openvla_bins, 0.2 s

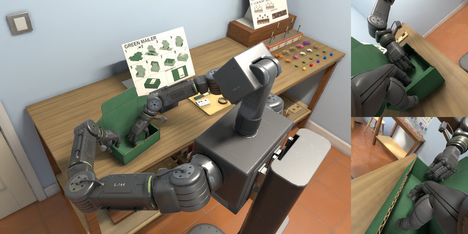R -162 110 1286, -2 72 70, -76 45 -48, 53, tips 13 7 105, 17 72 105, 3 72 105, -10 72 102, -23 75 92. L -266 135 1196, -4 72 69, -65 51 -57, 15, tips 11 -19 104, 17 -46 105, 6 -47 104, -11 -46 103, -22 -46 92. Base. Camera 1770, 5 -74 -67

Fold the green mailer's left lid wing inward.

128 128 128 128 128 128 170 128 128 128 128 128 128 128 128 128 128 128 128 128 128 128 123 118 112 132 122 116 122 128 131 128 128 121 128 127 121 129 128 122 128 129 117 127 128 128 128
